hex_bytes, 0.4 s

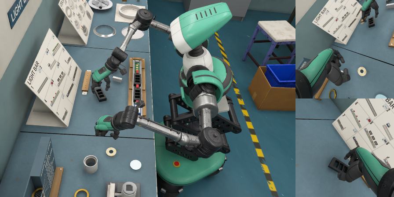R -124 1028 1089, 1 100 0, -90 1 -43, 35, tips 15 12 125, 15 81 125, 6 44 75, -10 40 66, -22 39 60. L -51 932 725, 1 100 0, 84 -1 -54, 11, tips 17 -29 106, 18 -65 108, 7 -44 74, -10 -40 66, -21 -39 59. Base. Camera 1852, 8 69 71, 99 -12 0

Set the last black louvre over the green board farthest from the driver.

7F87FA8C67E77F581DB397FF8428008027B8800800800800800800800800800800800800800800800800E4B800800800800800800800800800800800800800800800800800800
